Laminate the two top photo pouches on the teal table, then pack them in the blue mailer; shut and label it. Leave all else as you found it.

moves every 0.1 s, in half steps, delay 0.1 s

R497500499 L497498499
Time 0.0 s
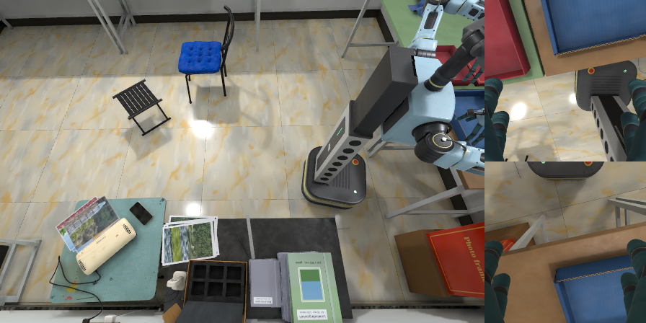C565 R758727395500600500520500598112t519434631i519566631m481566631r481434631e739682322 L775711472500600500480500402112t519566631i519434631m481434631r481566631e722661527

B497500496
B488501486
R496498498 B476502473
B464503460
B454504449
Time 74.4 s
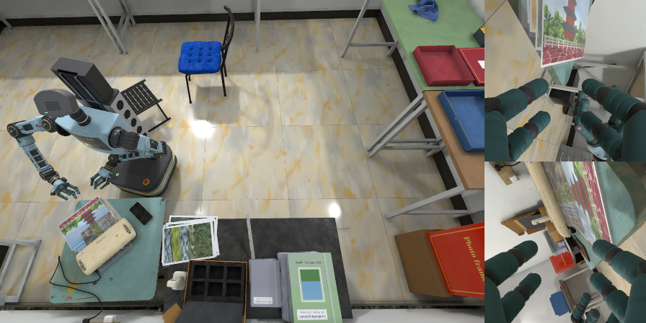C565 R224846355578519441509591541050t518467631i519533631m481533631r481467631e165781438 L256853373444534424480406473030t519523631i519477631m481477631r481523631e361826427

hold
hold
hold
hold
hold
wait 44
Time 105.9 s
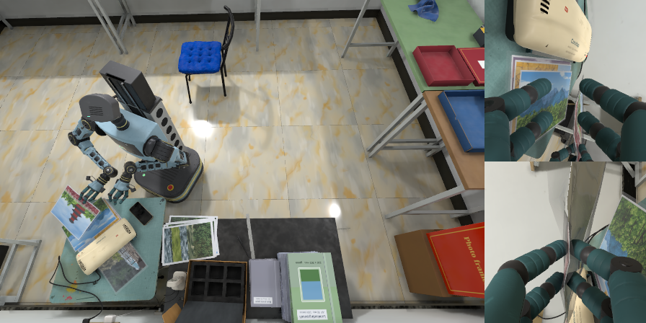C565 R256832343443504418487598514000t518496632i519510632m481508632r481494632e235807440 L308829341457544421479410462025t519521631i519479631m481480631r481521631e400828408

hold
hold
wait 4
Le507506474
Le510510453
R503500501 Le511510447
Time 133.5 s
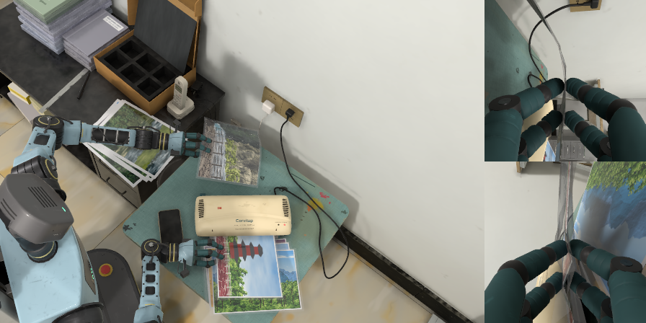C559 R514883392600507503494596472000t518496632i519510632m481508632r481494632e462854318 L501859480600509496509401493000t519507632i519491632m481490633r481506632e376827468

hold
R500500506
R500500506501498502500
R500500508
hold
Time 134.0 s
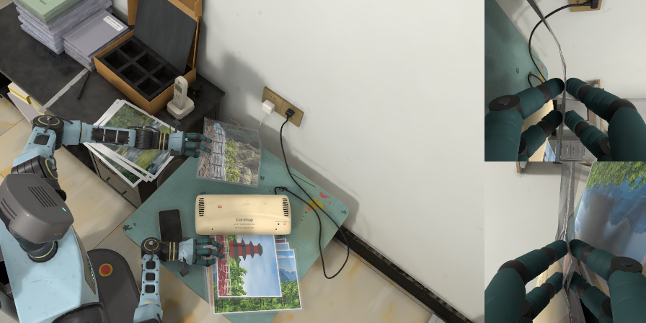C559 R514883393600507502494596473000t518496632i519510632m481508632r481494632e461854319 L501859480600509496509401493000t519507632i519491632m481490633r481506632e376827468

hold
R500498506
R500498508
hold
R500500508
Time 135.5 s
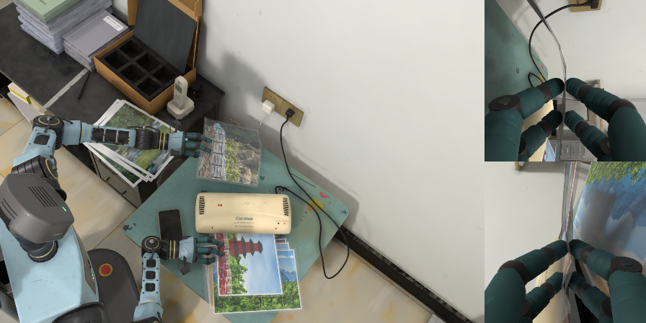C559 R514883394600508503493596472000t518496632i519510632m481508632r481494632e461854320 L501859480600509496509401493000t519507632i519491632m481490633r481506632e376827468

hold
R501498498
hold
Rt501527482i500461472m500463472
Rt501522485i500466477m500468477r500531477
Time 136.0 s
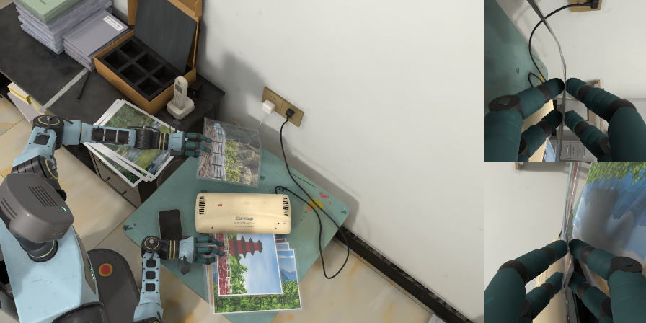C559 R514883394600508503493596472000t518496632i519510632m481508632r481494632e461854320 L501859480600509496509401493000t519507632i519491632m481490633r481506632e376827468

R498500499502502501500t501506494i500484490m500486490r500513491
R498500501t500490499i500503498m500505498r500494498
Rt500487499i500509499m500511499r500489499
Rt500486500i500511500m500512500r500487500
Rt500493501i500508501m500508501r500491501
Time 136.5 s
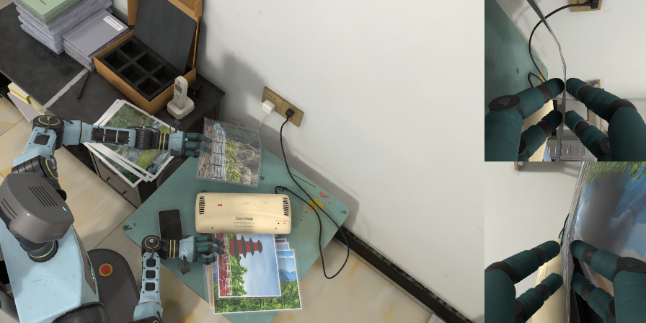C559 R514883395600508503493596473017t518483631i519516631m481514630r481485630e461854321 L501859480600509496509401493000t519507632i519491632m481490633r481506632e376827468

R501500498t500499500i500503500r500497500
Rm500505500
Ri500499500m500505500r500501500
R500500500
Rm500505501
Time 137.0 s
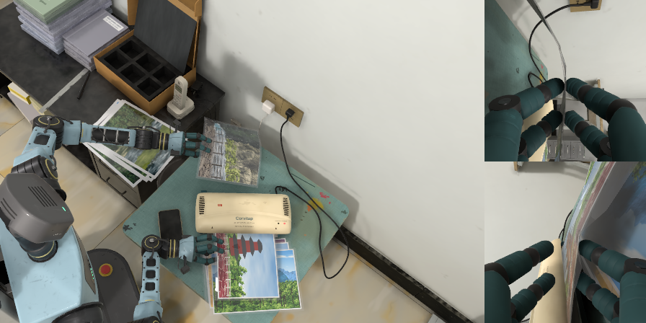C559 R514883395600509502492596473021t518482631i519519631m481516630r481482631e461854321 L501859480600509496509401493000t519507632i519491632m481490633r481506632e376827468

R498502501m500505501
R498502501501500502500m500505501
R499504502505500506500
R500504500507502512500
R502506499510502517500
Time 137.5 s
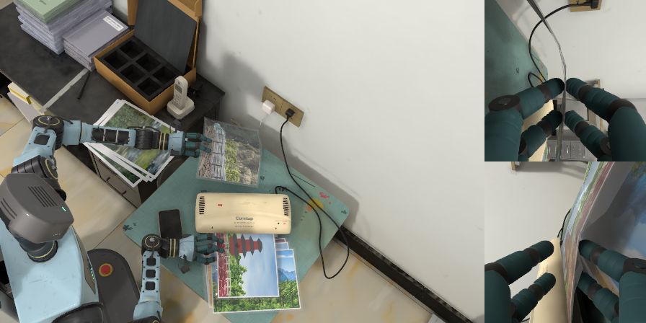C559 R514883395599512502489596475021t518482631i519519631m481518631r481482631e461854321 L501859480600509496509401493000t519507632i519491632m481490633r481506632e376827468

R502506499511504520500
R502508499512504522500
R502508499512504522500
R502506499512504524500
R504506499512504524500
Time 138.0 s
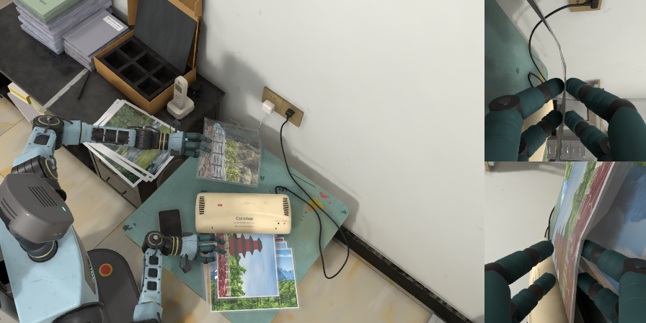C559 R515885395596527501473595483020t518482631i519518631m481519631r481482631e461855319 L501859480600509496509401493000t519507632i519491632m481490633r481506632e376827468

R504506501512504524500
R504506499512504522500m500501500
R502504499510502522500m500499500
R502502499510502517500m500497500
R501502498507502512500
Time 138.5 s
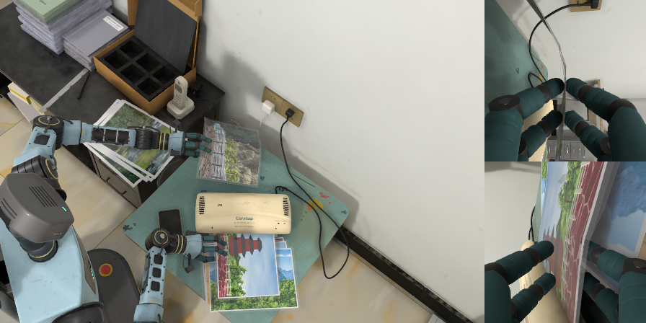C559 R515887395590543502458590491020t518482631i519518631m481520631r481482631e460855318 L501859480600509496509401493000t519507632i519491632m481490633r481506632e376827468

hold
hold
hold
hold
hold
hold
hold
R501498498
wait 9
R497500497
R490500497
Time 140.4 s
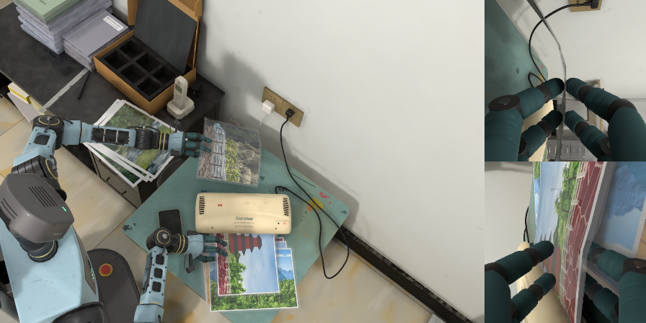C559 R515887395589545502455589493020t518482631i519518631m481518631r481482631e460855318 L501859480600509496509401493000t519507632i519491632m481490633r481506632e376827468

R482498497
R476498497
R470498497
R468500497
R466498496
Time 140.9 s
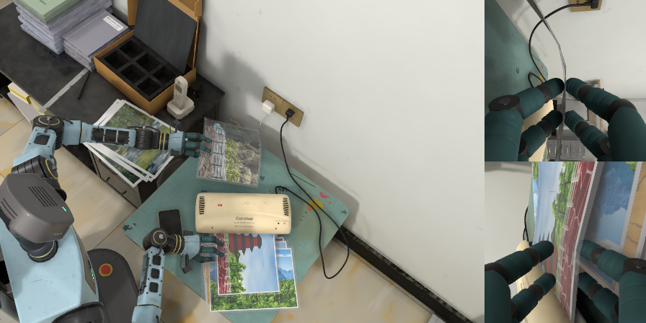C559 R511887394589545502455589493020t518482631i519518631m481518631r481482631e458856317 L501859480600509496509401493000t519507632i519491632m481490633r481506632e376827468

R466496494500498500500
R468488489502494499500
R472480481503490497500
R475468472506484493500 L499496496501502498500
R479458465507478492500 L500496494
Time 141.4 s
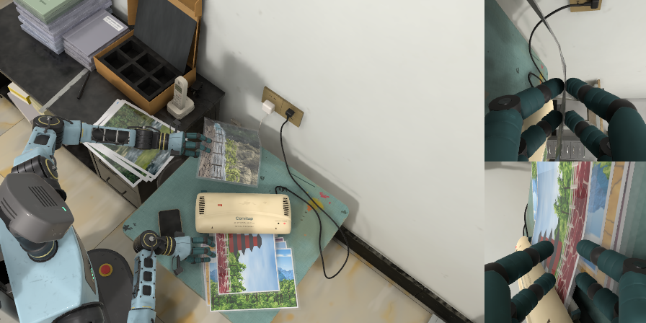C559 R505885393589544506456590492020t518482631i519518631m481518631r481482631e457857311 L501859480600509496508401493000t519507632i519491632m481490633r481506632e376827468

R481452463507474490500 L496492486500506500500
R484450468507470490500 L492486479498510499500
R488452484507466492500 L488482469496514499500
R492454500506462493500 L486478461494516498500
R497456518506458493500 L486476456494518498500
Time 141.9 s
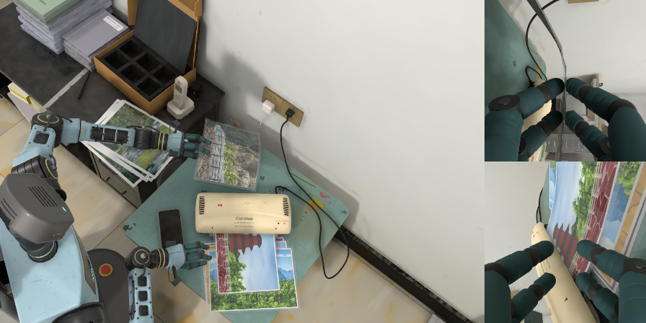C559 R501875388588538527464592488020t518482631i519518631m481518631r481482631e462856296 L500857476599508490508400494000t519507632i519491632m481490633r481506632e375824469

R502458530506456495500 L484474454494520498500
R502458536506454495500 L484474456497520497500
R502458538504452495500 L484474454497520497500
R503458538504452495500 L484474456496520499500
R503458538506452495500 L485476458494518498500
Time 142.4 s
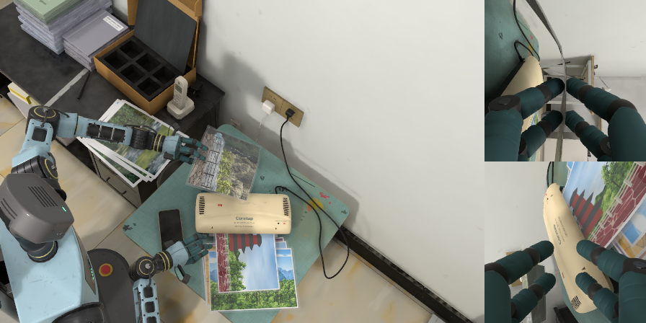C559 R501866395577534554472594481020t518482631i519518631m481518631r481482631e471850289 L497852467597506477506400496000t519507632i519491632m481490633r481506632e373819472

R503458538505452497500 L487480465496516499500
R503458538505450497500 L491486474
R505458539505450497500 L494490484499508498500
R505458539505452497500
R505460539503454497500
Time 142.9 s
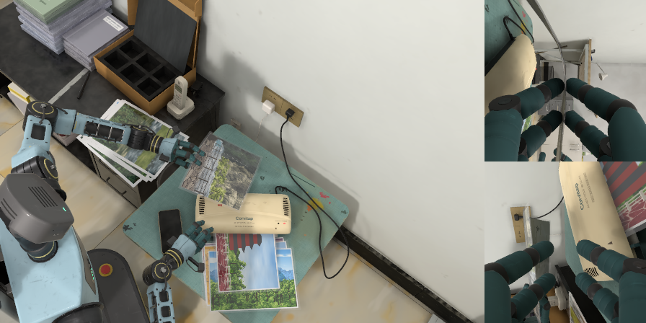C559 R501858404555531578482595475020t518482631i519518631m481518631r481482631e481842285 L495849461595505468505400498000t519507632i519491632m481490633r481506632e373816472

R504462537503456497500 L499498498500500500500
R504468528503464497500
R505474520503474497500
R503484511502484499500 L500498500
hold
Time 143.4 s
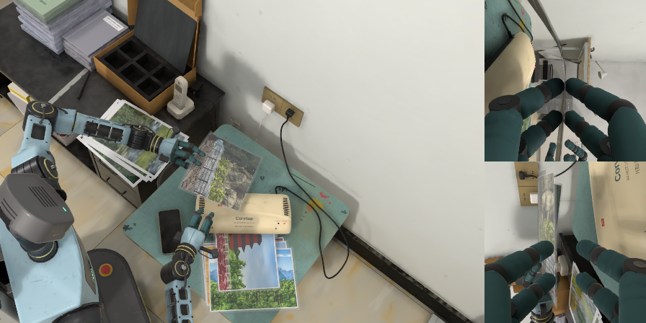C559 R502852411534528590491596473020t518482631i519518631m481518631r481482631e489833285 L495849461595505468505400499000t519507632i519491632m481490633r481506632e373816472

hold
hold
hold
hold
hold
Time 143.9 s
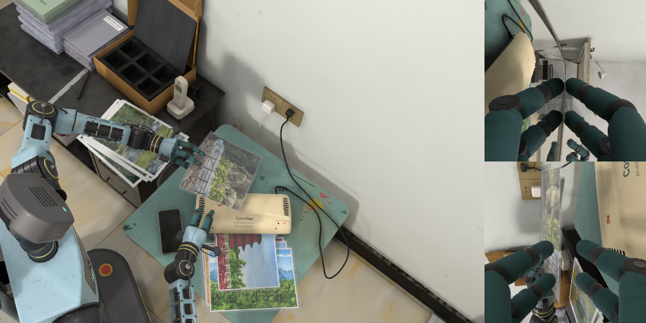C559 R502851411531528591491596474020t518482631i519518631m481518631r481482631e489833285 L495849461595505468505400499000t519507632i519491632m481490633r481506632e373816472

hold
hold
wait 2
R500500500t500498501i500502500m500502500r500498501
R501500504502500499500t500496501i500504500m500504500r500496501
R504502509505500497500t500496500r500496500
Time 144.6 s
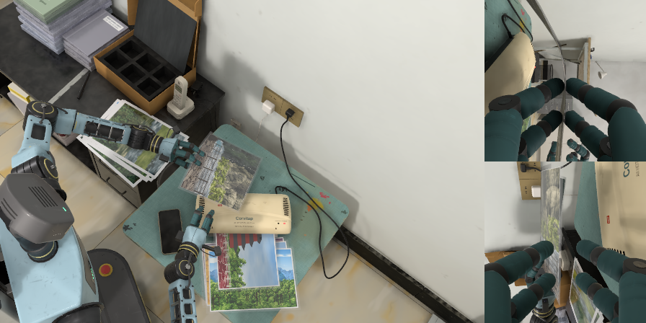C559 R502851411531528591491596474022t518481631i519519631m481519631r481481631e489833285 L495849461595505468505400499000t519507632i519491632m481490633r481506632e373816472

R508506521509500496500
R511508532514500496500
R513510541516500494500
R513510541518500495500
R513508541516500494500
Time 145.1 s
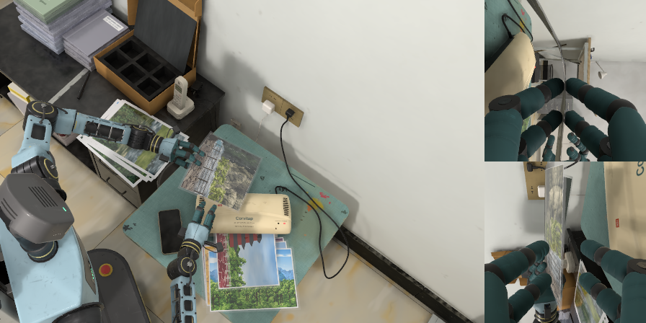C559 R504852417532520593494598481028t518478631i519522631m481522631r481478631e486839291 L495849461595505468505400499000t519507632i519491632m481490633r481506632e373816472

R512504539514500496500
R512502537512500495500
R511500534511500497500
R511498532509502496500
R510496530509502496500
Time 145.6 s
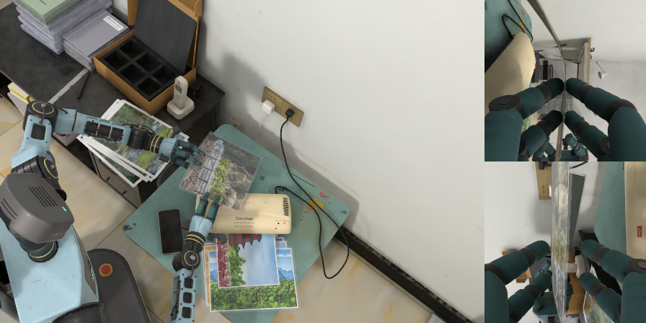C559 R507853426532510594497600491028t518478631i519522631m481522631r481478631e481845298 L495849461595505468505400499000t519507632i519491632m481490633r481506632e373816472

R508498523
R506498516505500497500
L499498498
hold
hold
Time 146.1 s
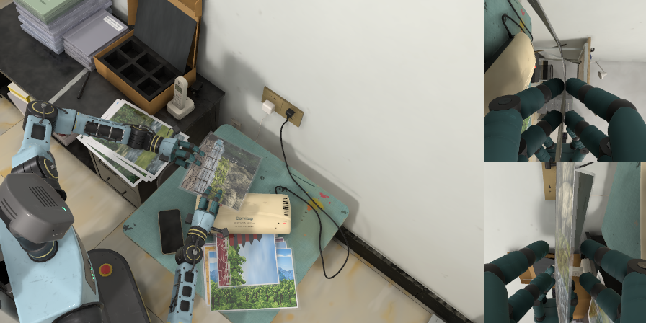C559 R508853430532506594499600494028t518478631i519522631m481522631r481478631e478847302 L495849461595505468505400499000t519507632i519491632m481490633r481506632e373816472

hold
hold
Rt500501500i500499500m500498500r500501500
Rt500505500i500495500m500494500r500505500
hold
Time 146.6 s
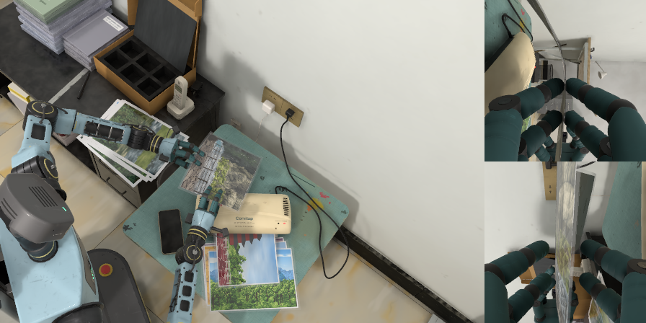C559 R508853430532506594499600494027t518478631i519522631m481521631r481478631e478847302 L495849461595505468505400499000t519507632i519491632m481490633r481506632e373816472

Rt500505500i500495500m500494500r500505500
Rt500505500i500495500m500494500r500505500
Rt500505500i500495500m500494500r500505500
Rt500505500i500495500m500494500r500505500
Rt500505500i500495500m500494500r500505500
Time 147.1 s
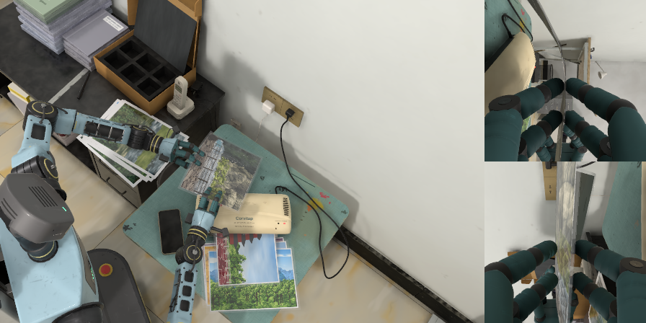C559 R508853430532506594499600494011t518487631i519514631m481512631r481486631e478847302 L495849461595505468505400499000t519507632i519491632m481490633r481506632e373816472

Rt500505500i500495500m500494500r500505500
Rt500505500i500495500m500494500r500505500
Rt500505500i500495500m500494500r500505500
Rt500505500i500495500m500493499r500505500
Rt500506500i500494500r500506500
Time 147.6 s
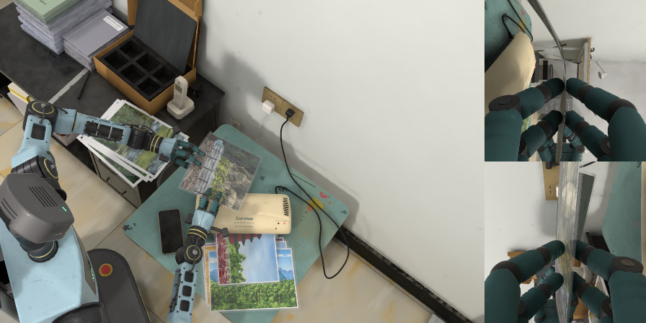C559 R508853430532506594499600494000t518492632i519509632m481507633r481490632e478847302 L495849461595505468505400499000t519507632i519491632m481490633r481506632e373816472

Ri500492499m500497498r500503499
Rt500509495i500487494m500485493r500513494
Rt500519489i500472483m500471483r500527484
Rt500527483i500461472m500461472r500538474
Rt500529482i500460470m500459469r500540471
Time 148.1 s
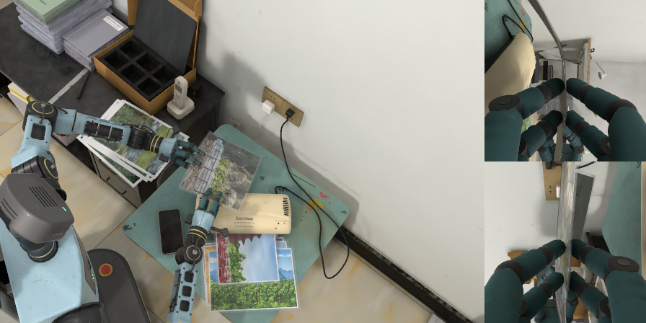C559 R508853430532506594499600495000t518493632i519509633m481506633r481491632e478847302 L495849461595505468505400499000t519507632i519491632m481490633r481506632e373816472

hold
hold
hold
hold
hold
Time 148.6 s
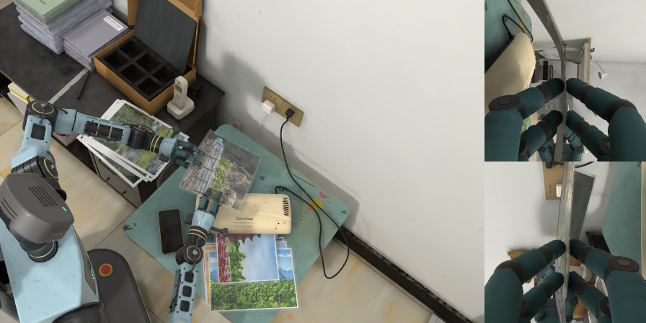C559 R508853430532506595499600495000t518493632i519509633m481506633r481491632e478847302 L495849461595505468505400498000t519507632i519491632m481490633r481506632e373816472

hold
hold
hold
hold
hold
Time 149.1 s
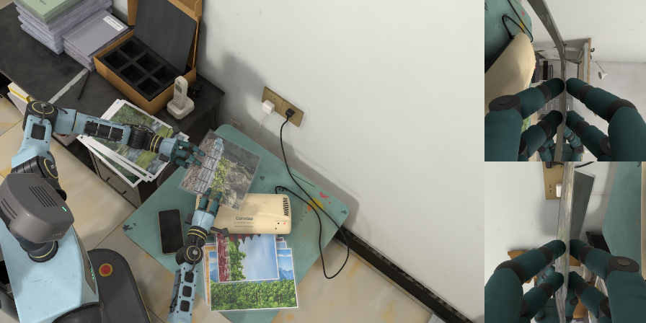C559 R508853430532506595499600495000t518493632i519509633m481506633r481491632e478847302 L495849461595505468505400498000t519507632i519491632m481490633r481506632e373816472

hold
hold
hold
hold
hold
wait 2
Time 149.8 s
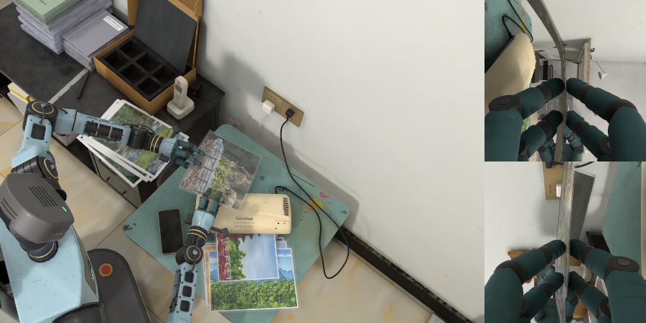C559 R508853430532506595499600495000t518493632i519509633m481506633r481491632e478847302 L495849461595505468505400498000t519507632i519491632m481490633r481506632e373816472

hold
hold
hold
hold
hold
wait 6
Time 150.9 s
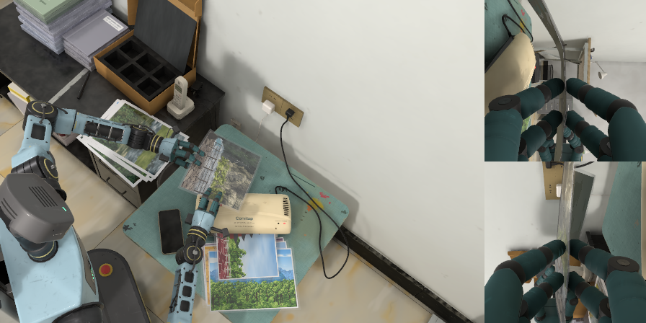C559 R508853430532506595499600495000t518493632i519509633m481506633r481491632e478847302 L495849461595505468505400498000t519507632i519491632m481490633r481506632e373816472

hold
hold
hold
hold
hold
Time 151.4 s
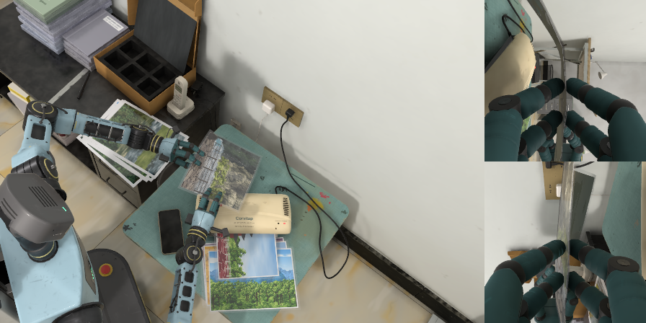C559 R508853430532506595499600495000t518493632i519509633m481506633r481491632e478847302 L495849461595505468505400498000t519507632i519491632m481490633r481506632e373816472

hold
hold
hold
hold
hold
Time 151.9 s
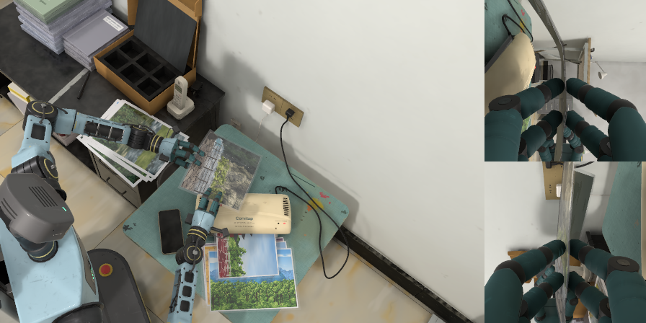C559 R508853430532506595499600495000t518493632i519509633m481506633r481491632e478847302 L495849461595505468505400498000t519507632i519491632m481490633r481506632e373816472

hold
hold
hold
hold
hold
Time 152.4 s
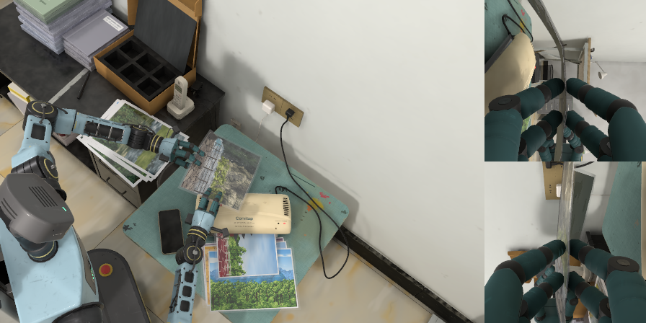C559 R508853430532506595499600495000t518493632i519509633m481506633r481491632e478847302 L495849461595505468505400498000t519507632i519491632m481490633r481506632e373816472

hold
hold
hold
Lt500475484i500535475m500537474r500467475
Lt500488492i500520488m500522487r500482488
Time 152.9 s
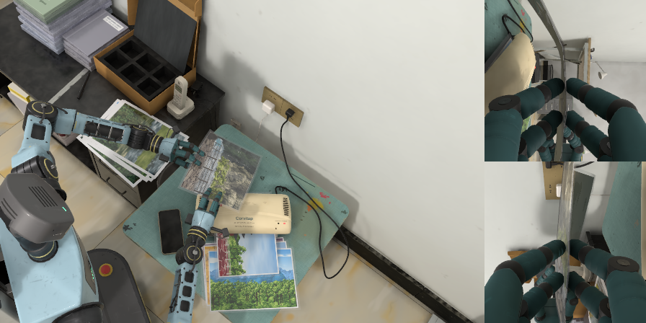C559 R508853430532506595499600495000t518493632i519509633m481506633r481491632e478847302 L495849461595505468505400498000t519507632i519491632m481490632r481506632e373816472

Lt500506498i500498497m500500496r500505497
Lt500513500i500488500m500489499r500514500
Lt500514501i500485501m500487500r500516500
Lt500509501m500489501r500512501
Lt500503500i500495500m500496500r500505500
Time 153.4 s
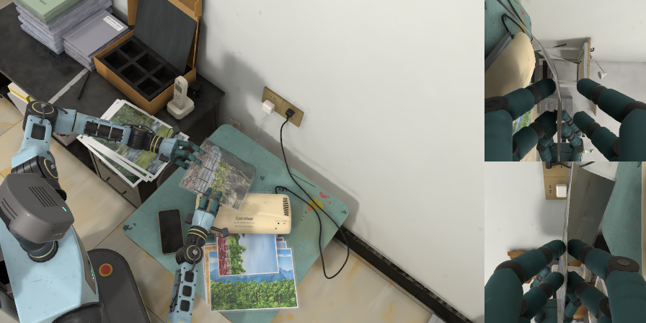C559 R508853430532506594499600494000t518493632i519509633m481506633r481491633e478847302 L495849461595505468505400499025t519521631i519480631m481480631r481520631e373816472

Li500498500r500501500
Lt500499500
Li500501500
hold
Li500502500
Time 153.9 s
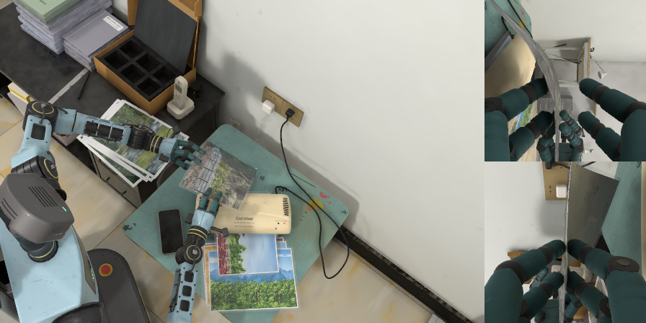C559 R508853430532506594499600494000t518493632i519509633m481506633r481491633e478847302 L495849461595505468505400499026t519520631i519478631m481479631r481521631e373816472

hold
hold
L494498500
L484498504
R499496496502500501500 L471498508
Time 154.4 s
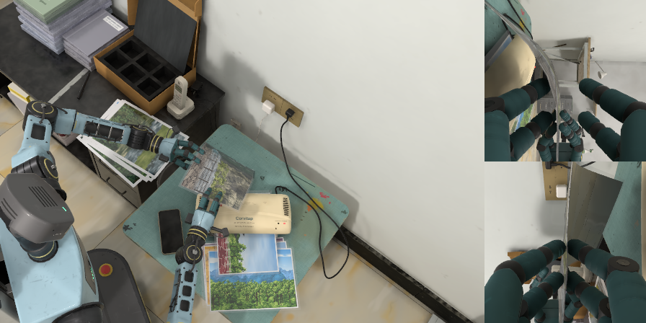C559 R508853430532506594499600494000t518493632i519509633m481506633r481491633e478847302 L494849461595505468505400499025t519520631i519479631m481479631r481521631e372816472

R501492490 L454496514
R500486479502498501500 L448498514501498502500
R502476463504496499500 L450504515501494504500
R502466449505492497500 L459514511502488509500
R503458438507492498500 L469524508502482513500
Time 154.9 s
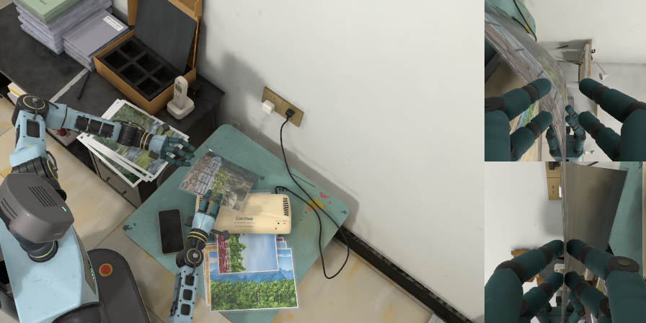C559 R508849425531504595499600496000t518493632i519509633m481506633r481491633e480846297 L485850464595508471507400498025t519520631i519479631m481479631r481521631e366808473

R505456433505490497500 L476530505503478518500
R509456426504490499500 L479536500505476520500
R513458418502488499500 L487540496504476522500e473522484
R519460412500486500500 L492542493503476524500e461568464
R523462407496486501500 L499544496503474526500
